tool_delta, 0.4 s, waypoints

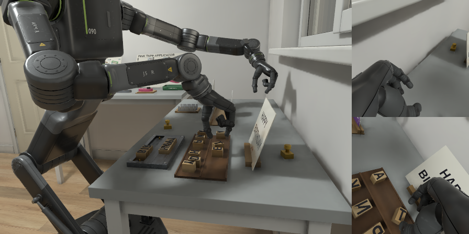R 115 234 700, 0 100 1, 96 0 29, 23, tips 15 21 124, 15 73 125, 6 43 74, -10 40 66, -21 39 59. L 336 161 1003, -35 86 -37, -72 0 69, 19, tips 15 -23 124, 15 -70 125, 6 -44 75, -10 -40 66, -21 -39 60. Base. Camera 292, -1 25 97, 100 4 0

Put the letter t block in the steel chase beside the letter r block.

R500500524501499498494t500504500i500496500m500500500r500500500l500500500 L500500500500500500499t500500501i500500500m499500499r500500500l501500499 B500500499
